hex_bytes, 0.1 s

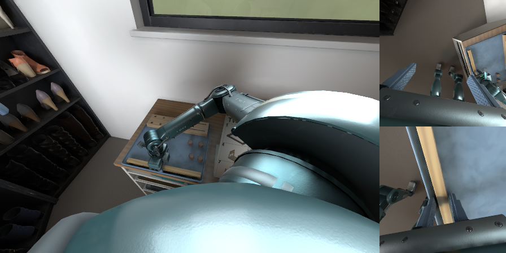R -134 582 279, 0 100 0, 20 0 98, 31. L -458 175 177, 0 100 0, 74 0 67, 110. Base. Head -42 47. Camera 610, 0 73 68, 100 0 0

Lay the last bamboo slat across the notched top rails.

800800800800800800FF8800800800800800800000800800800800800
